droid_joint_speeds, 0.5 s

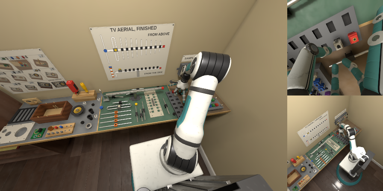R joints 32 33 98 0 50 47, 533 -292 74, 0 1 -100, 19 -98 -1, 36, tips 0 -26 146, 112 -36 130, 15 21 147, -15 21 146, -110 -36 132. Torso joints 665. Base. Camera 17 168 758, 63 -15 -77, -23 -97 0

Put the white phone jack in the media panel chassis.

[-0.06, 0.04, -0.04, -0.01, -0.01, 0.39, 0.77, 0.000, 0.000, 0.000, 0.000, 0.000, 0.000, 0.000, 0.000, 0.000, 0.000, 0.000, 0.000, -0.002, 0.000, -0.003, 0.000, 0.000, 0.000, 0.000]
